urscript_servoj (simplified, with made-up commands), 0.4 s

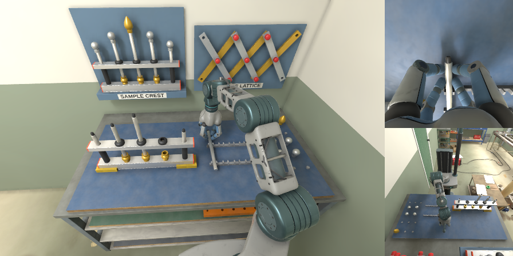R joints 36 -50 44 68 -3 72 153, 647 30 47, -7 0 -100, -71 -70 5, 27, tips 0 -23 157, 22 0 158, 0 22 158, -22 0 157. Torso joints 586. Base. Head -4 43. Camera 23 158 684, 73 -5 -68, -6 -100 0
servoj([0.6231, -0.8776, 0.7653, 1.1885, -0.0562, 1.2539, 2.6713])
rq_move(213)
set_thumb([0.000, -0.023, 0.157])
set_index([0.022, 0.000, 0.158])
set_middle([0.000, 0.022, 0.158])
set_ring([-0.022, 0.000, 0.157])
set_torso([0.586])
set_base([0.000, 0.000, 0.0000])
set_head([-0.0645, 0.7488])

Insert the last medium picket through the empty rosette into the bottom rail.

servoj([0.6127, -0.8640, 0.7428, 1.1780, -0.0615, 1.2867, 2.6738])
rq_move(246)
set_thumb([0.000, 0.003, 0.142])
set_index([-0.017, 0.000, 0.131])
set_middle([0.000, -0.017, 0.131])
set_ring([0.015, 0.000, 0.132])
set_base([0.000, 0.000, 0.0005])
